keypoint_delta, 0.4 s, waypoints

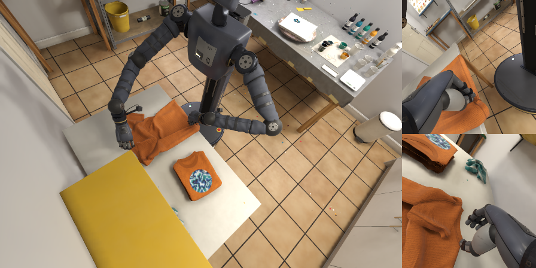R -262 963 413, -2 100 -2, 34 -1 -94, 36, tips 15 21 124, 21 72 125, 4 72 125, -12 72 121, -28 74 110. L 100 1009 596, -1 100 1, 66 2 -75, 0, tips 13 -47 123, 21 -53 126, 2 -50 127, -12 -47 122, -28 -49 110. Base. Camera 1040, 12 89 45, 99 -13 0

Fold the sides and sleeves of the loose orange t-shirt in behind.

R509530501472498485493497485t500500500i500501500m500500500r500500500l500500500 L500500500503500497497500504t507467479i497526488m503513492r500499500l501500500 B500500500
